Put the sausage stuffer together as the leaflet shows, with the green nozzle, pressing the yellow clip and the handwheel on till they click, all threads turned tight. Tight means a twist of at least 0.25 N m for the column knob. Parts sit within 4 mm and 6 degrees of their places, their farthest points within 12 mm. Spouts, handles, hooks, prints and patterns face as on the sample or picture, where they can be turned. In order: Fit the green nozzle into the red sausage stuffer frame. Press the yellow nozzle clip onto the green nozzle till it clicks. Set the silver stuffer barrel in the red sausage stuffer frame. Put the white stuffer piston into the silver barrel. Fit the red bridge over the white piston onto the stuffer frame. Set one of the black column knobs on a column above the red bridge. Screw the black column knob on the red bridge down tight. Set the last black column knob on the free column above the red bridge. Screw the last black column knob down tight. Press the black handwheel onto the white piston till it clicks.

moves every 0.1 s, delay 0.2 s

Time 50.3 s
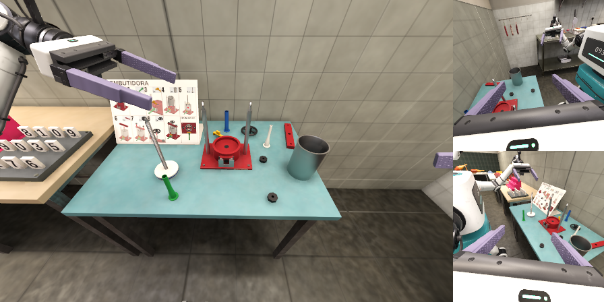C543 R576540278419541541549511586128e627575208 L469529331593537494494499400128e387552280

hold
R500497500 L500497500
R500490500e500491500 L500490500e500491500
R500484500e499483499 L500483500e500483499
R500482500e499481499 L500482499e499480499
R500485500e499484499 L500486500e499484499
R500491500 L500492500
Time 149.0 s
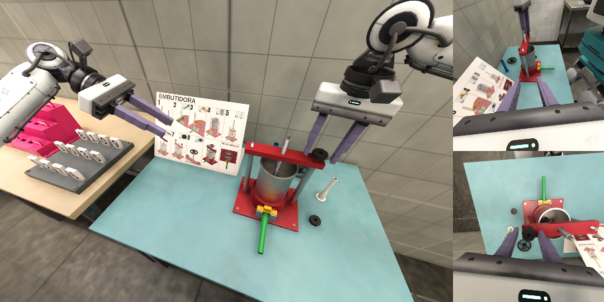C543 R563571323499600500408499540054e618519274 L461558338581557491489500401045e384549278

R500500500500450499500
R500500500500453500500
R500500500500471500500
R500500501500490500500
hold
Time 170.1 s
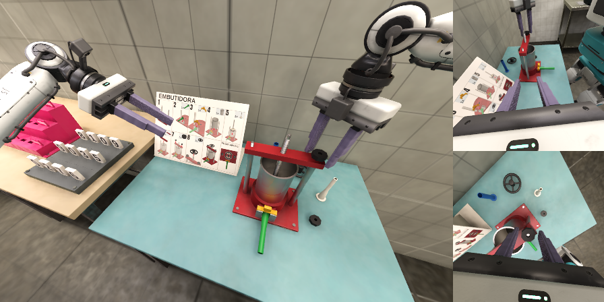C543 R563571322499600500554500416054e617510271 L461558338581557491489500401045e384548278

R501500500500449500500e501503501
R500500500500450500500
R500500500500450500500
R500500500500449500500
R500500500500449500500
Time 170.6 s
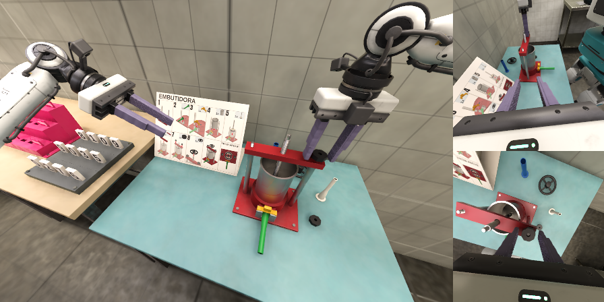C543 R563572322499600500600500498054e618513272 L461558338581557491489500401045e384549278

R500500500500449500500e500503501
R500500500500449500500
R500500500500449500500
R500501500500449500500
R500500500500450500500e501503500
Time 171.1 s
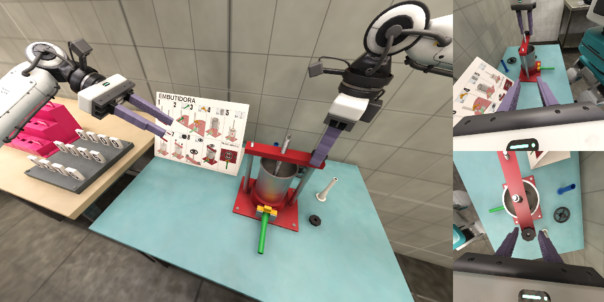C543 R563571322500600500557500582054e618515273 L461558338581557491489500401045e384549278

R500500500500450500500
R500500500500449500500
R500500500500449500500
R500500500500449500500e501502500
R500500500500449500500
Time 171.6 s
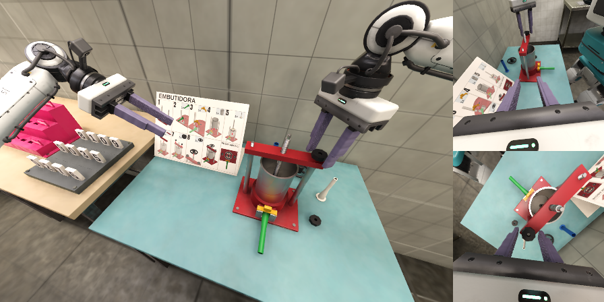C543 R563571322500600500464500593054e618518274 L461558338581557491489500401045e384549279

R500500500500449500500
R500500500500453500500
R500500500501471500500
hold
R500500500500499500500
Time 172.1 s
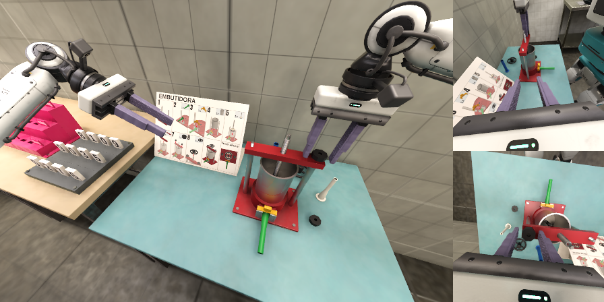C543 R563572322500600500404500528054e618520274 L461558338581557491489500401045e384549278

R500500501499500500460
R500500501500500500460
R500500500500500500460
hold
R500500500500500500460
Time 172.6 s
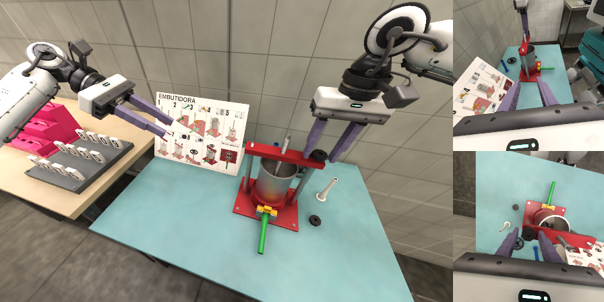C543 R563572323500600500403500525054e618521274 L461558338581557491489500401045e384549278

R501500500500500500466
R501500500500504500500
R501500500500522500500e500494498
R501500500500542500500
R501500500500551500500
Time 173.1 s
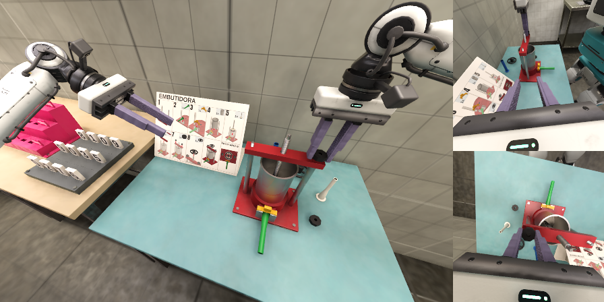C543 R563572323500600500405500531034e618521274 L461558338581557491489500401045e384549278

R501500500500548500500
R500500500500529500500
R500500500500510500500
hold
hold
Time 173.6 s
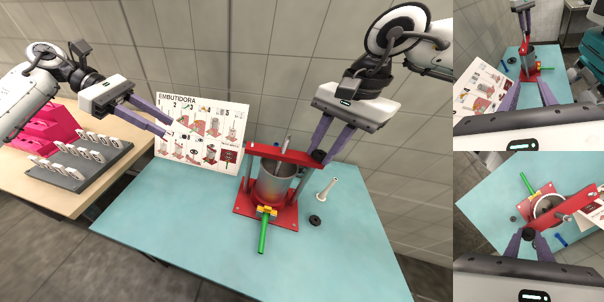C543 R563572323500600500449500586034e618519274 L461558338581557491489500401045e384549278

R501500500499522500500
R501500500499544500500e499494499
R500500500499550500500
R500500500499550500500
R500500500499550500500
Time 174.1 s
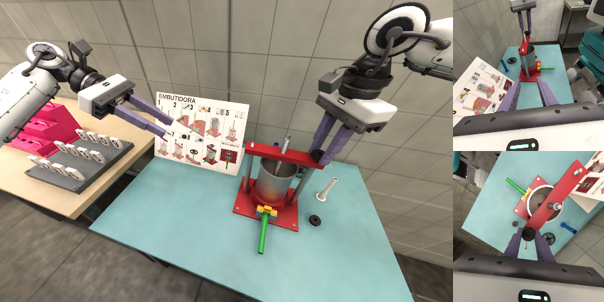C543 R563572323500600500490500599034e618518273 L461558338581557491489500401045e384549279

R500500500499551501500
R500500500499551501500e500493497
R500500500499550501500
R500500500499551501500
R500500500499552501500
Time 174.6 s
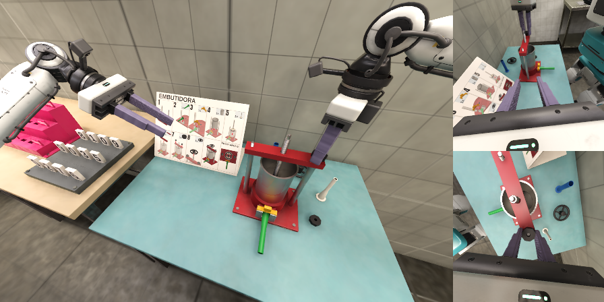C543 R563572322500600500576500565034e618515273 L461558338581557491489500401045e384549279

R500500501500554501500
R500500501500555500500e500493497
R501500500500556500500
R501500500500555500500
R501500500500548500500
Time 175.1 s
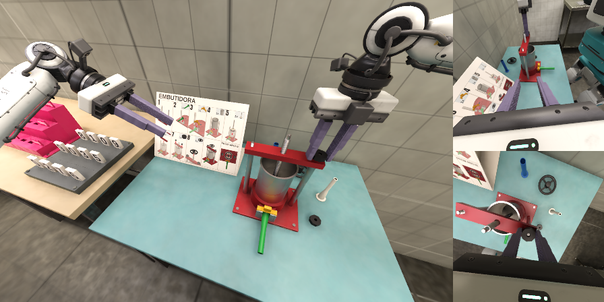C543 R563572323500600500597500477037e618513272 L461558338581557491489500401045e384549278

R500500500500540500500
R500500500500532500500e499494498
R500500500500525500500
R500500500500515500500
hold
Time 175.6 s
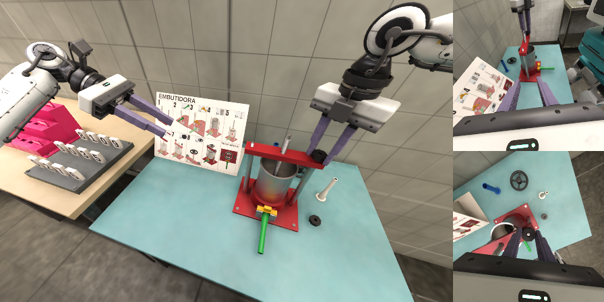C543 R563572323500600500558501419036e618510271 L461558338581557491489500401045e384549278

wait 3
R501501500
R501501501
hold
hold
R501501501500502500518
hold
hold
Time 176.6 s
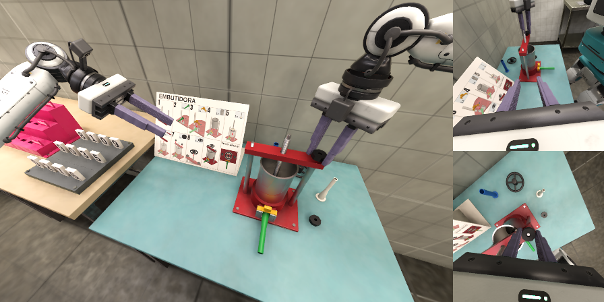C543 R563572323500600500552500414036e617510271 L461558338581557491489500401045e384549279

hold
hold
hold
hold
hold
R500495500
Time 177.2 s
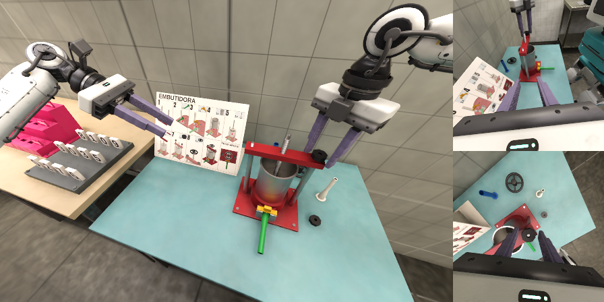C543 R563572323500600500550500414054e617510271 L461558338581557491489500401045e384549278

R500489500
R500482499500499501500
R500478499500498501500
R501478499500495501500
R501481499500491501500
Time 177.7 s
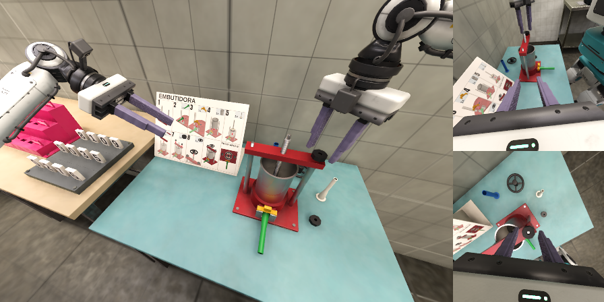C543 R563566323499600500551501414054e617508270 L461558338581557491489500401045e384549278

R502488498500487501500
R503494498501485501500
R504497498501483502500
R504499497501482502510
R504500497501483502500
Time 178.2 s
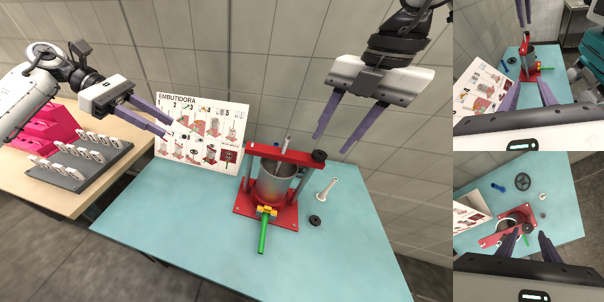C543 R564559322496600501569503428054e618507269 L461558338581557491489500401045e384549278

R504500496501483502500
R504501496501483502500
R504501496501483502500e506503493
R505502495501483502500
R506502495501483502500
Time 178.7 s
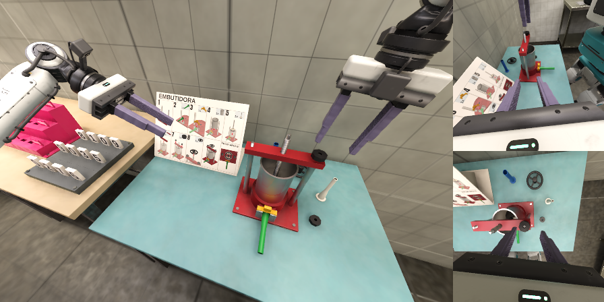C543 R566559320492600501589508455064e621510266 L461558338581557491489500401045e384549278

R506503495501482502500
R505504494501482501500
R505504494502483501500
R506505495502483501500
R507506494502483501500
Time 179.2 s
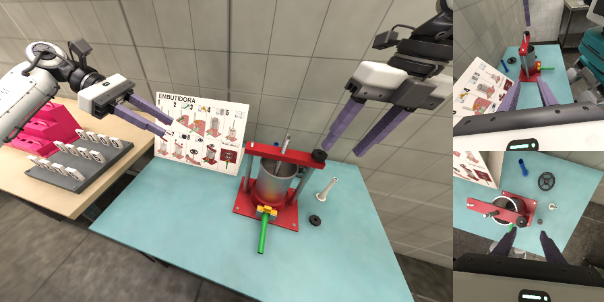C543 R569560317489599500599511488064e624513263 L461558338581557491489500401045e384549278

R507507494502483501500
R506507494502483501500
R506508494502482501500
R506510494502482501500
R506511494502483500500
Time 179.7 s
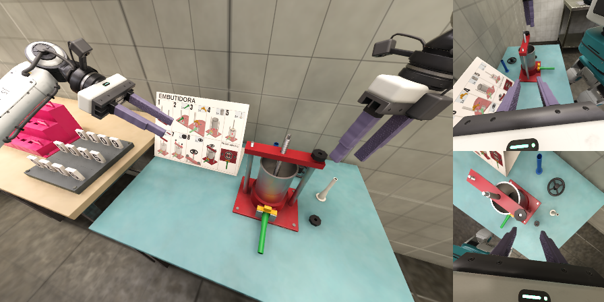C543 R573564313487599500597513522064e628518259 L461558338581557491489500401045e384549278

R507512494502483500500e504504493
R506512495502483500500e505504491
R506513494502483500500
R506515494502483500500
R506517495503483499500
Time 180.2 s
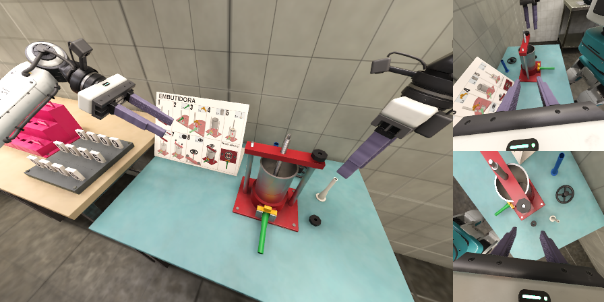C543 R576570310486599499584512553064e631521254 L461558338581557491489500401045e384548279

R506518495503483499500
R505519495502483499500
R504520496502483499500
R504522496502483498500
R504524497502483498500
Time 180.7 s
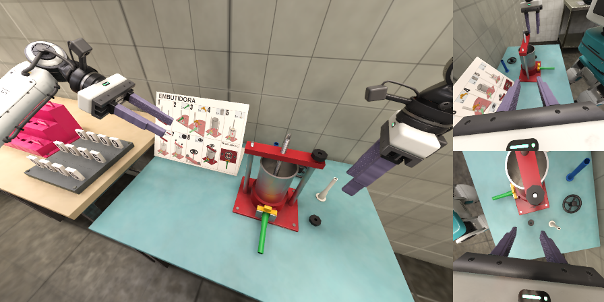C543 R579580307488599500562508578064e634526250 L461558338581557491489500401045e384548279

R504525497502482498500
R503526498502483498500
R502528499502483498500
R501530499502483498500
R500532500502483497500e498503505
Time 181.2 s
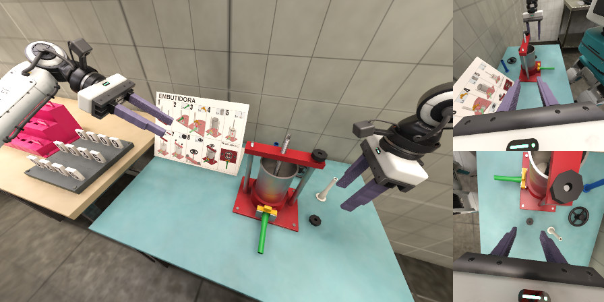C543 R581594306492600500532503595064e635530248 L461558338581557491489500401045e384548279

R499534501501483497500
R498535502501483497500
R497536502501483497500
R497533503500485498500
R497529503500488498500
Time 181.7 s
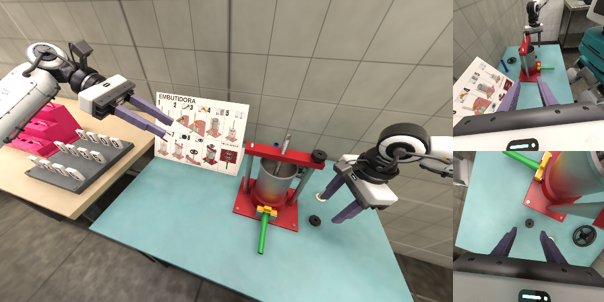C543 R581614306497600500499500600064e634534251 L461559338581557491489500401045e384549278

R498520502500491498500
R498512501500494499500
R499506500
R500502500
hold
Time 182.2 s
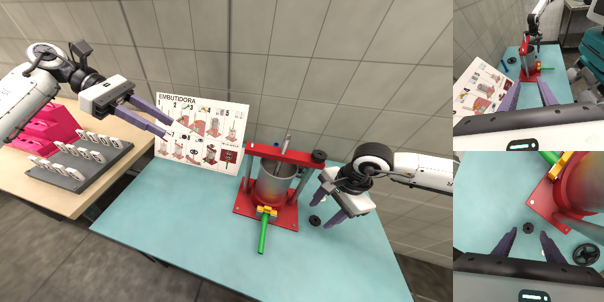C543 R580626307500600499480501598064e631537257 L461558338581557491489500401045e384549278

hold
R500503500501499500500
R500508500501498500500
R500514500500497500500
R500518500500497500500e498501505
R500519500500498500500e498503504
